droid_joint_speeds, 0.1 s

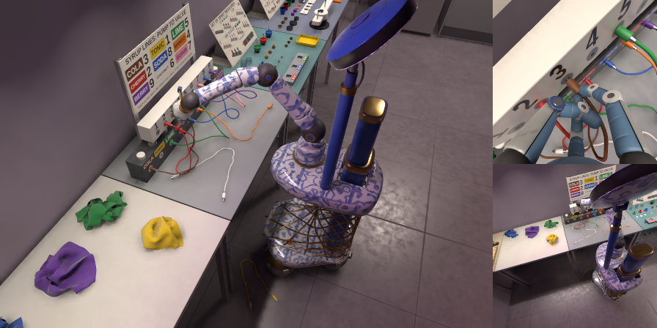R joints -1 37 38 79 -68 63 -134, 685 132 1057, 59 -34 -73, -81 -31 -50, 23, tips 0 28 103, 8 12 146, -11 12 147. Torso joints 497. Base. Camera -143 1226 2169, 27 -62 -74, -92 -39 -1

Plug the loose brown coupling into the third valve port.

[0.00, 0.00, 0.00, 0.00, 0.00, 0.00, 0.00, 0.94, 0.000, 0.001, 0.014, 0.004, -0.010, -0.004, 0.000, 0.000, 0.000, 0.000, 0.000, 0.000, 0.00]
